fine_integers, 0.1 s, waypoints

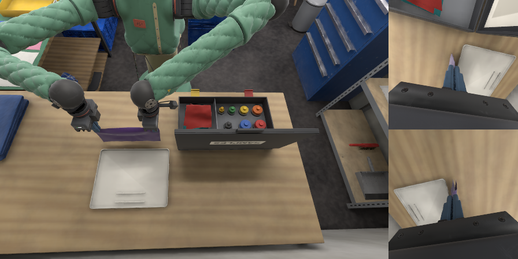R 791 -148 145, 8 0 -100, -100 0 -8, 2. L 789 84 143, 8 0 -100, 100 0 8, 2. Base. Camera 1109 208 825, -42 5 -91, 2 100 4
79128,-14751,14485,-21820,21719,-899,195,78907,8412,14277,21741,21835,945,197,0,0,0

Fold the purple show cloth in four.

79155,-14494,14466,-21860,21741,-845,0,78814,8540,14371,21782,21872,887,0,-5,34,6
